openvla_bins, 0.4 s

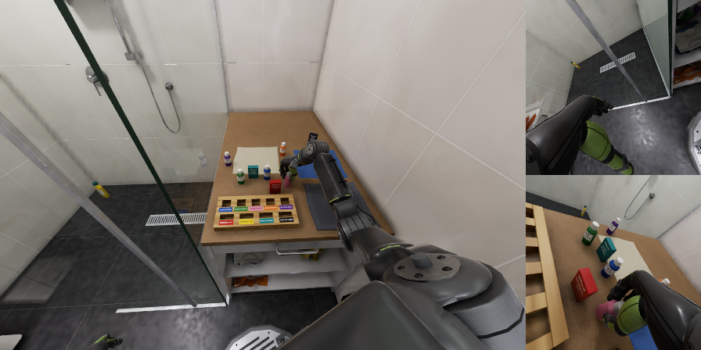R 111 11 802, 0 75 67, -68 -49 55, 24, tips 15 25 124, 21 61 125, 4 67 125, -12 59 122, -28 61 109. L -404 519 469, 7 84 54, 45 46 -77, 96, tips 15 12 123, 21 -106 124, 4 -106 125, -13 -107 122, -28 -104 102. Base. Head -27 42. Camera 1423, 0 -74 -67

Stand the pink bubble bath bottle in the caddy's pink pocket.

128 119 120 128 128 128 24 128 130 128 128 128 128 128 127 128 128 127 128 128 127 128 128 128 128 128 128 128 255 128 128 128 128 128 128 128 128 128 128 128 128 128 128 128 128 128 128 128 128
